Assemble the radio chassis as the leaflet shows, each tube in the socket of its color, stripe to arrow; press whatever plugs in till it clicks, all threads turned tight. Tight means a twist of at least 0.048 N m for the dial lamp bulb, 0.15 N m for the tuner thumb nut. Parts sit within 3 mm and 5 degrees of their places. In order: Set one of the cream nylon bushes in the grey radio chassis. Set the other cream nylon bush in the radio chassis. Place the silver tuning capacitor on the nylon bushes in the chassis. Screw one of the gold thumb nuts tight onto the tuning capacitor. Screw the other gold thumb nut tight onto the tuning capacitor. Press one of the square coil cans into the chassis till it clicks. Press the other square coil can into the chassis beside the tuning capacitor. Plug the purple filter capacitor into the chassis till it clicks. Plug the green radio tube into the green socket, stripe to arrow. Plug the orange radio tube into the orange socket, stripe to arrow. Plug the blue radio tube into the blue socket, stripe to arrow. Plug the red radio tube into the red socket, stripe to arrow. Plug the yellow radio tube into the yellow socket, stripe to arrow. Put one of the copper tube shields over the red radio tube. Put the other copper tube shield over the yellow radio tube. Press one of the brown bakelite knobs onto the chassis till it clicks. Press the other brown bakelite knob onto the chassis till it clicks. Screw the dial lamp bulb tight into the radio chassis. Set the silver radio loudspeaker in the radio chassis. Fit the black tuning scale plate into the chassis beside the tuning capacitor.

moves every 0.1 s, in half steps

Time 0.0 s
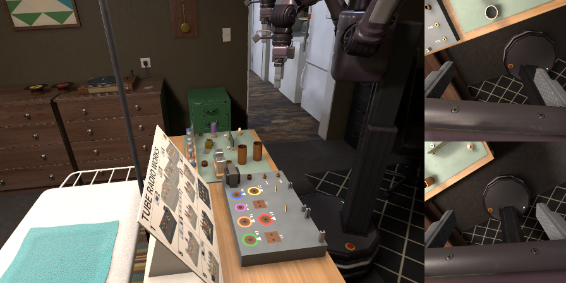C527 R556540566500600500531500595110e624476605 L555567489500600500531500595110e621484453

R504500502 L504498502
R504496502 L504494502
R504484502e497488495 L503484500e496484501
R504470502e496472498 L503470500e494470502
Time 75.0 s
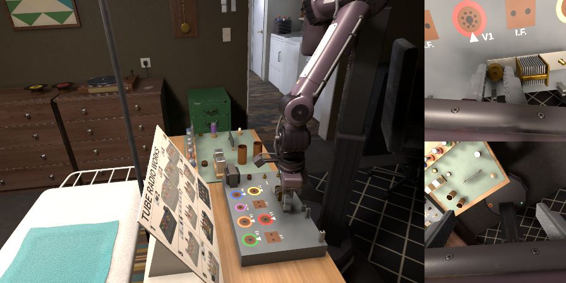C527 R515509559500600500538500593110e585446594 L545633401500600500520500598022e582499418

L503498500500542500500
hold
hold
L503498500500500500500
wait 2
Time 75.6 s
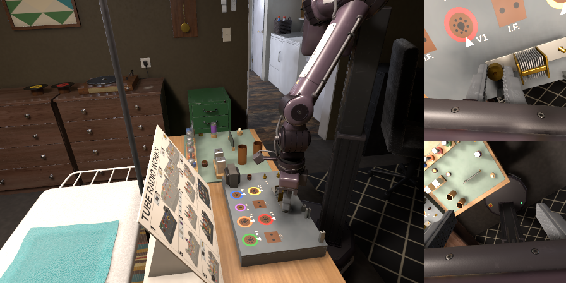C527 R515509559500600500538500593110e585446594 L545633401500600501530499595021e581499418

L503498500498548501500
L503498500498588501500
L504498502500564500500
L501498502500524500507
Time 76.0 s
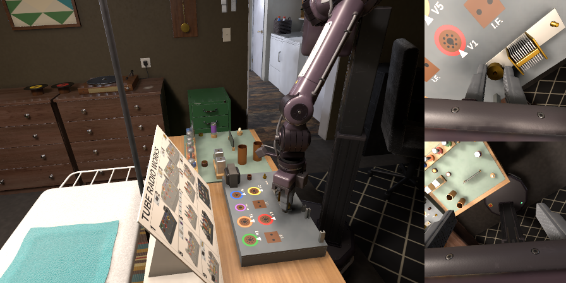C527 R515509559500600500538500593110e585446594 L545633401500600500566500575022e578497419

hold
hold
hold
hold
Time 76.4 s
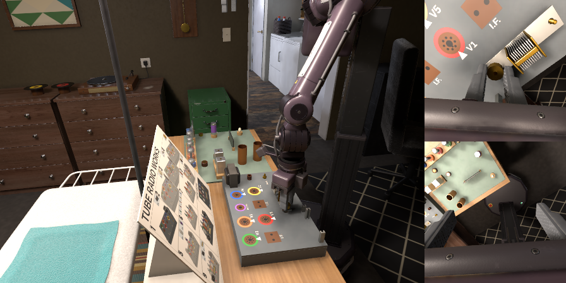C527 R515509559500600500538500593110e585446594 L545633401500600500567500574022e578497419

L503498500500500500510
L503498500500500500507
hold
hold
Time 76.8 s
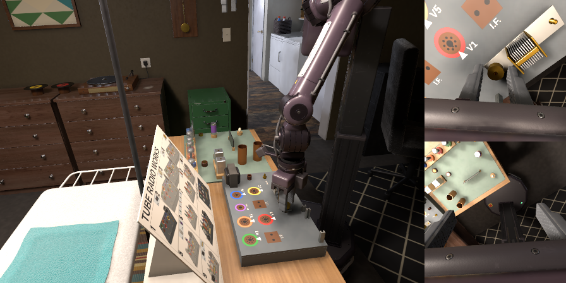C527 R515509559500600500538500593110e585446594 L545633401500600500567500574032e578497419

L502484503
L502460503
L504436502500500500504
L502418506e548462505
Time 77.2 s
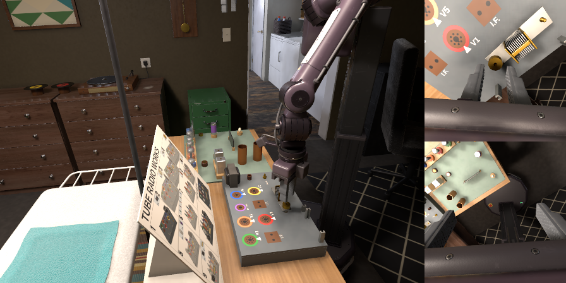C527 R515509559500600500538500593110e585446594 L545623401500600500567500574029e583492419

L493426525500498500500e541472505
L479450554500496500500
L464476584500492500500
L452496605500488500500
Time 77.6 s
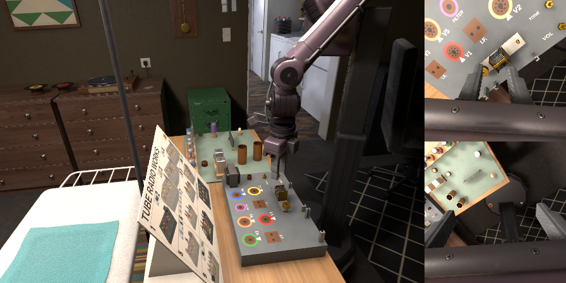C527 R516509559500600500538500593110e585446594 L539614415500600500564500577033e589488420

L446506617500488500500
L447508621500486500500
L448508623500484500500
L448506623501484502500
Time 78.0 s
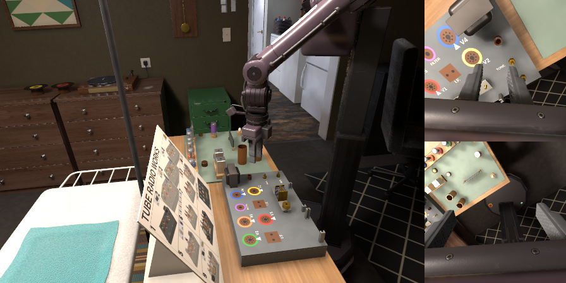C527 R515510559500600500538500593110e585446594 L526616442500600500555500583033e579495419

L449506622501484502500
L449506622500482500500
L448506623500480500500
L447508621500480500500
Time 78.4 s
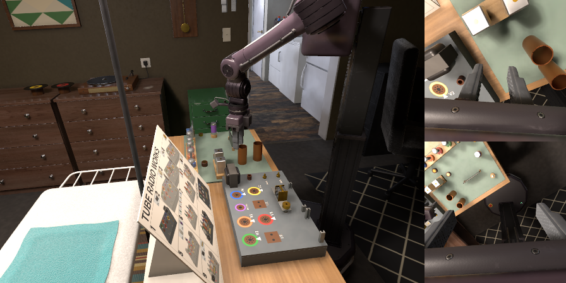C527 R515509559500600500538500593110e585446594 L514618469500600500543500590033e560506423

L447508621500482500500
L448506620500482500500
L449506622500482500500e406542574
L449506622500482500500
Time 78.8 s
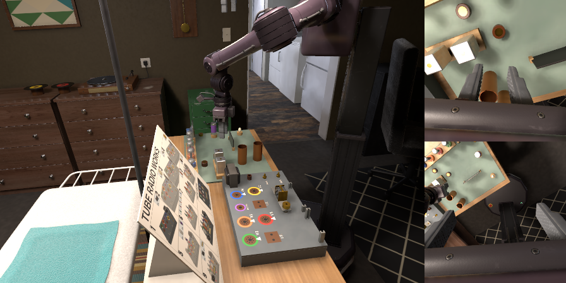C527 R515509559500600500538500593110e585446594 L502620495500600500530500595033e539517436

L447504621501482502500
L449506622501482502500
L449506622500484500500
L449506622500486500500
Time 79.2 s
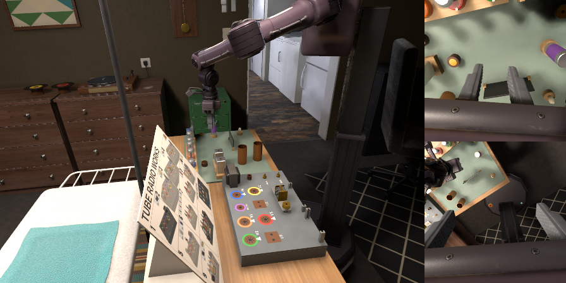C527 R515509559500600500538500593110e586445594 L490622522501600500517500599033e523525459

L447510621501486502500e454518628
L450518619500488503500
L458534603500490503500
L470560578500492500500
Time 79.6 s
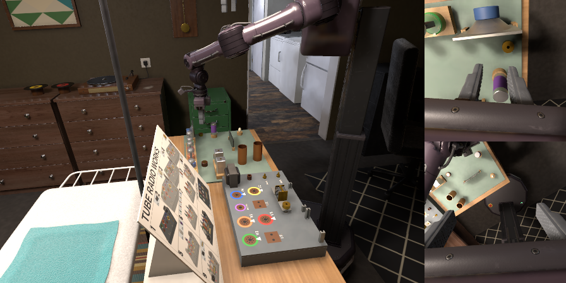C527 R515509560500600500538500593110e586445594 L479628547500600500508500600033e516530486

L482570547
L494562519
L501540502
L503516498
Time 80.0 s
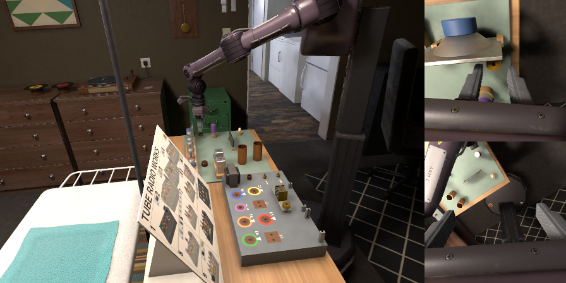C527 R515509559500600500538500593110e586445594 L477640551501600500507500600033e518536500

L503502498
hold
L503498500
hold
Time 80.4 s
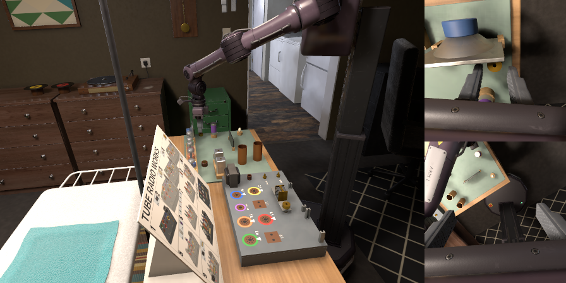C527 R515509559500600500538500593110e586445594 L477640551501600500507500600033e519536500

hold
hold
hold
L506498498
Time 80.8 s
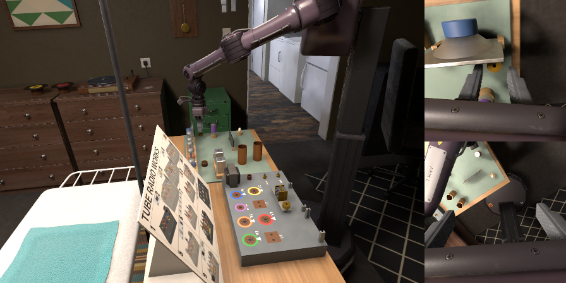C527 R515509559500600500538500593110e586445594 L477640551500600500507500600033e519536500

hold
hold
hold
L504512499
L504526499
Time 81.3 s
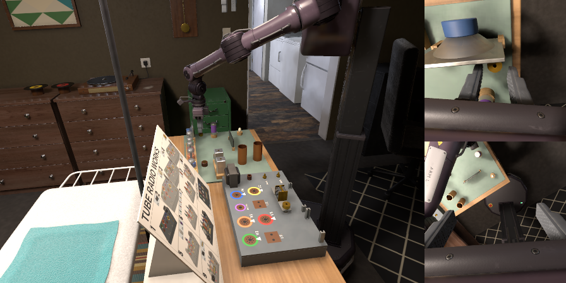C527 R515509559500600500538500593110e586445594 L477641551500600500507500600033e519537500

L504526499
L503518500501500502467
hold
L504500499
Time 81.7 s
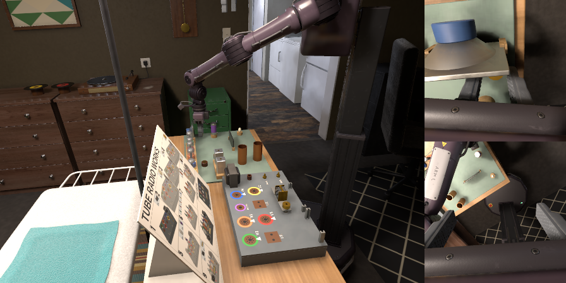C527 R515509559500600500538500593110e586445594 L477646550500600500507500600033e520539502

hold
hold
hold
hold
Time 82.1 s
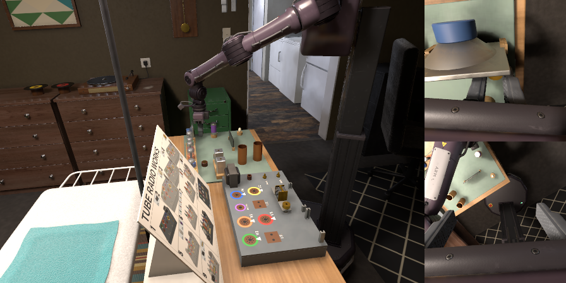C527 R515509559500600500538500593110e586445594 L477646550500600500507500600020e520539502

hold
L504494502
L504474499
L505450494
L512424479500498500500e480464448
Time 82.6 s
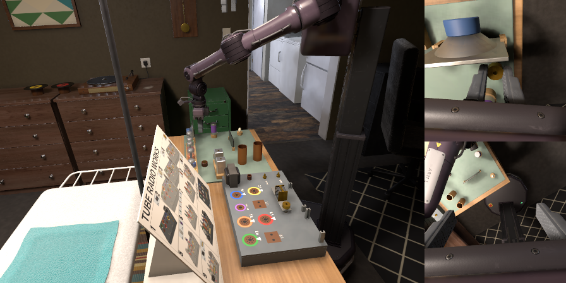C527 R515509559500600500538500593110e586445594 L477639550500600501507499600020e519537498

L523406464500494500500e479456429
L536410437499492498500
L549426416499490498500
L555452402499488498500
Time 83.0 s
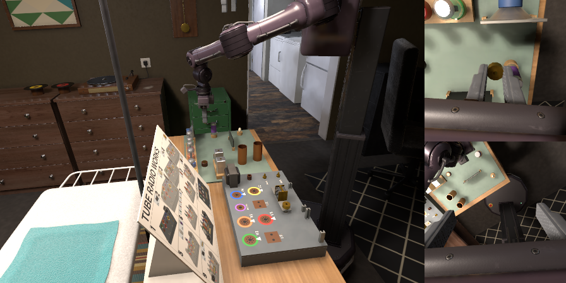C527 R515509559500600500538500593110e586446594 L485621535500600500500500600020e517528476

L559472394499484498500
L562486390499482498500
L562492390500482500500
L562496390500482500500e559470404
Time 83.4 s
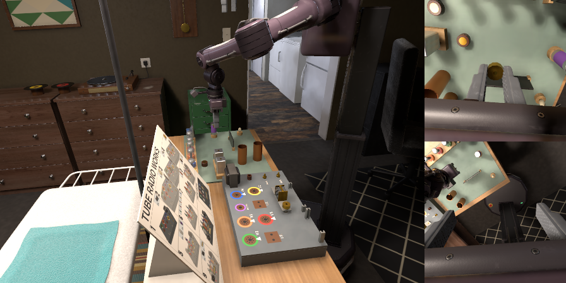C527 R515509559500600500538500593110e586446594 L498619510500600500487500599020e527525451

L560498391500480500500
L560496391500480500500
L562496390499480498500
L560496391499478498500
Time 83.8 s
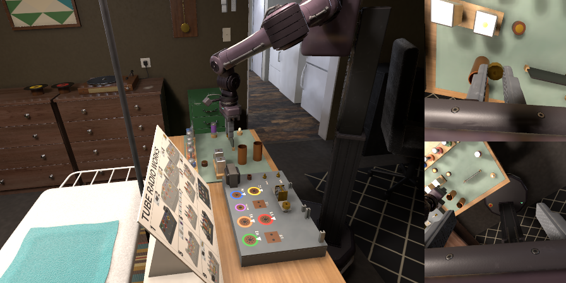C527 R515509559500600500538500593110e585446594 L511618485500600500472500596020e544516432

L560498391500478500500
L560496391500480500500
L560496391500480500500
L560496391500480500500
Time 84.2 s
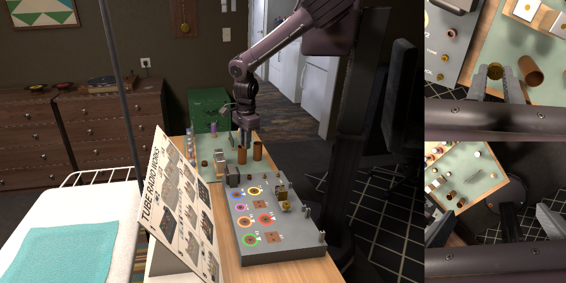C527 R515509559500600500538500593110e585446594 L524618461500600500457500590020e563503422

L560496391500482500500e582446484
L560496391500484500500e573454492
L558496392500484500500e565456498
L556500396500486500500
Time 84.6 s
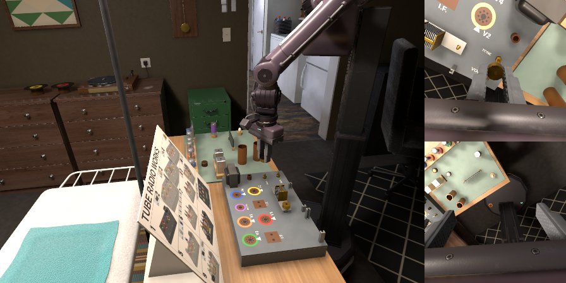C527 R515509559500600500538500593110e585446594 L536617436500600500445500584020e580491420

L550508408498488501500
L537528435
L521546463500496500500
L510550486
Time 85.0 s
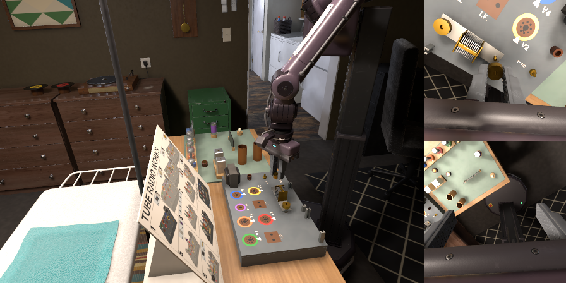C527 R515509559500600500538500593110e585446594 L543625424500600500441500581020e582490420

L503542498
L504526502
L504510502
hold
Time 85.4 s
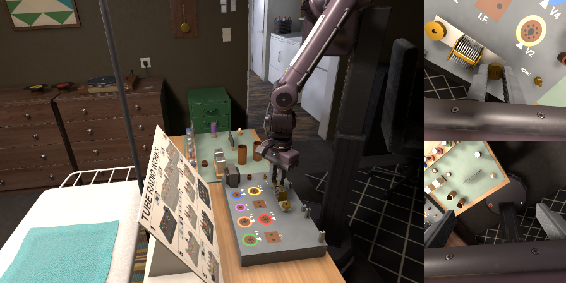C527 R515509559500600500538500593110e585446594 L543630424500600500441500581020e578493419

hold
L503498500
hold
hold
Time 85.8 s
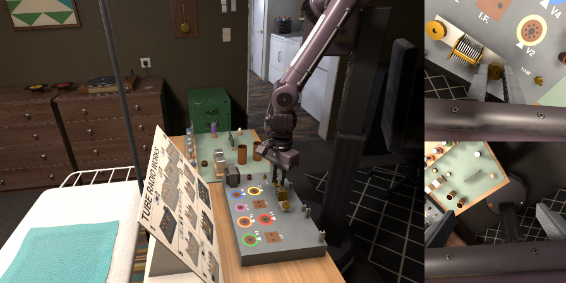C527 R515509559500600500538500593110e585446594 L543630424500600500441500581020e578493419

hold
L502498503
L502498503
hold
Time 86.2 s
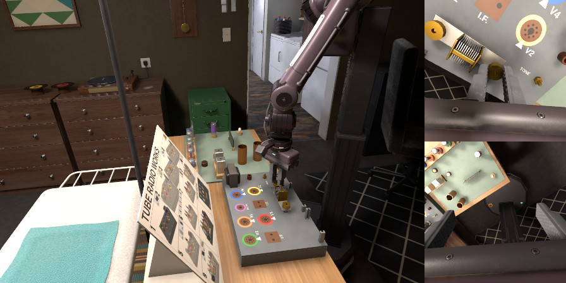C527 R515509559500600500538500593110e585446594 L543630424500600500441500581020e578493419

L501498502
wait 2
L504500502
L504502502
L504506502
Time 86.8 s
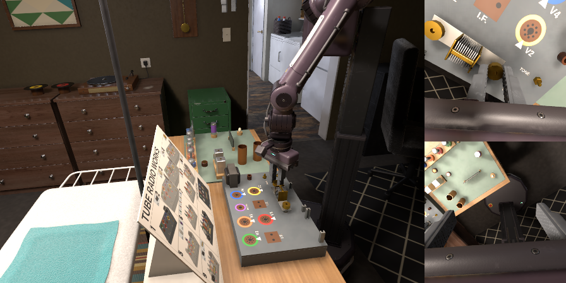C527 R515509559500600500538500593110e585446594 L543631424500600500441500581020e577494419

L503508500
hold
hold
hold
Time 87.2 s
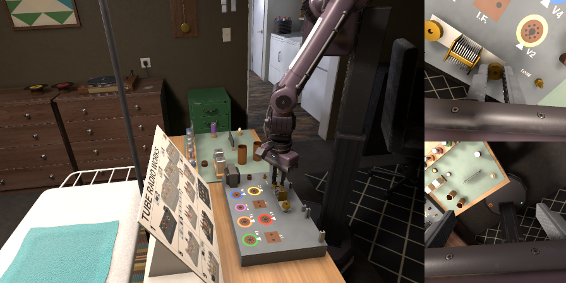C527 R515509559500600500538500593110e585446594 L543632424500600500441500581020e576495419

L503504500
L503508500498508501500
L503506500500548500500
L502504499500590500500
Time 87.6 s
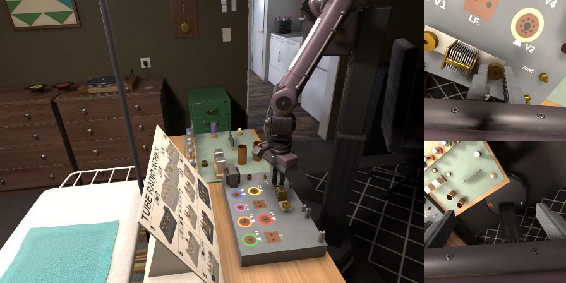C527 R516509559500600500538500593110e585446594 L543633424500600500463500593020e575495420

L502504499500608500500e487502502
L502504499500612500500
L502504499500614500500
L500504500500614500500
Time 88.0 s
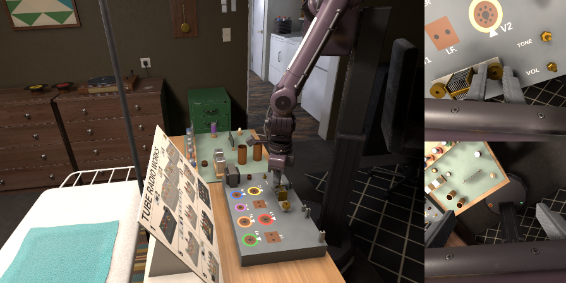C527 R516510559500600500538500593110e585446594 L543633424500600500545500589020e572494420

L501504502500612500500
L501504502500612500500
L501504502500614500500
L501504502500614500500e491504501
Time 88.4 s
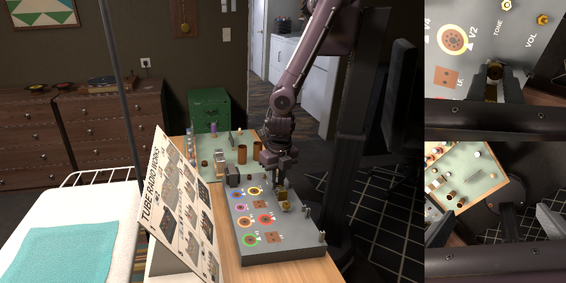C527 R515509559500600500538500593110e585446594 L543633424500600500597500525020e570493421

L501504502500614500500
L501504502501612502500
L501504502500612500500
L502502503500614500500
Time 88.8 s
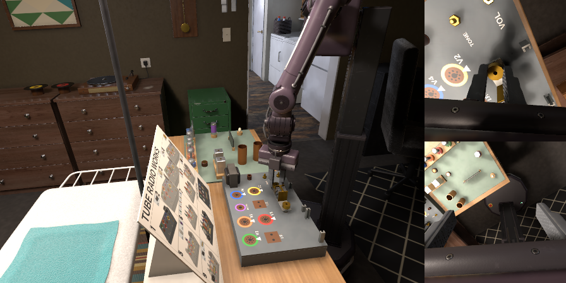C527 R515509559500600500538500593110e585446594 L543633424500600500583500444020e568492422

L504502502500614500500
L504502502500614500500
L504502502500614500500e491508501
L504502502500612500500
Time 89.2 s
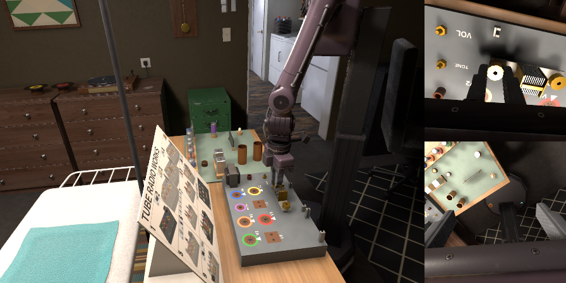C527 R515509559500600500538500593110e585446594 L542633424500600500511500401020e566491422

L504502502502612499500
L504502502500614500500
L504502502500614500500
L504502502502612499500
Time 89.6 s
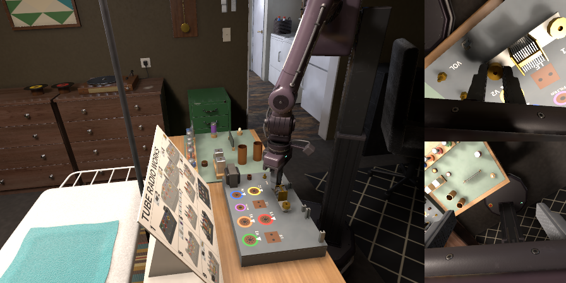C527 R515509559500600500538500593110e585446594 L542633424500600500433500426020e564490423

L506502501500612500500
L504502499500614500500e496506501
L504502499500614500500
L504502499500606500500
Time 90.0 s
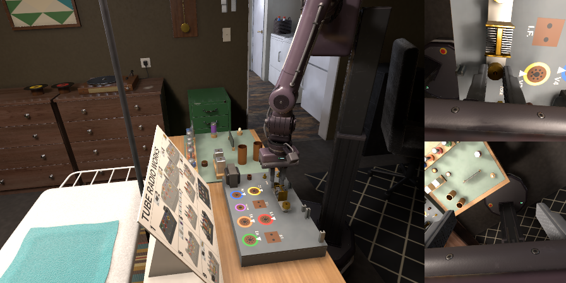C527 R515509559500600500538500593110e585446594 L543633424500600500400500501020e563490424

L504502499500566500500
L503502500500524500500
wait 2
L503502500500500500510
hold
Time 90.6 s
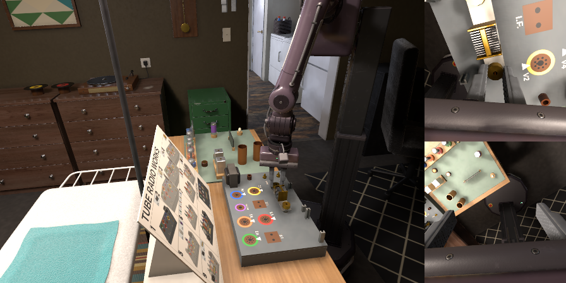C527 R515509559500600500538500593110e585446594 L543633424500600500402500521020e562490424

hold
hold
hold
hold
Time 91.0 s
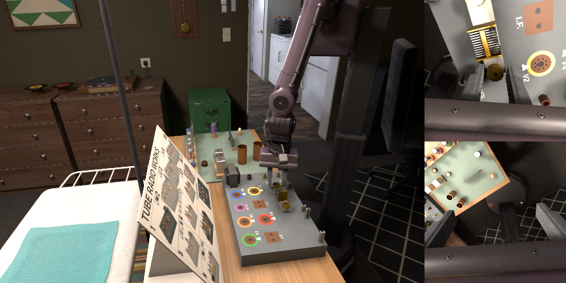C527 R515510559500600500538500593110e585446594 L543634424500600500402500521030e562490424

L503498500500492500500
L503496500500478500500
L503496500500450500500
L504498502500416500500
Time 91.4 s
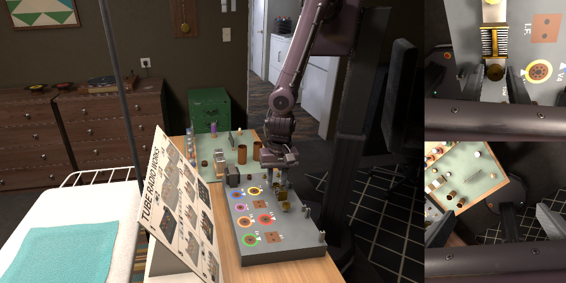C527 R515509559500600500538500593110e585446594 L543633424500600500400500492030e562490424

L503498500500396500500
L501498502500392500500
L503498500500390500500
L503498500500390500500e511508495
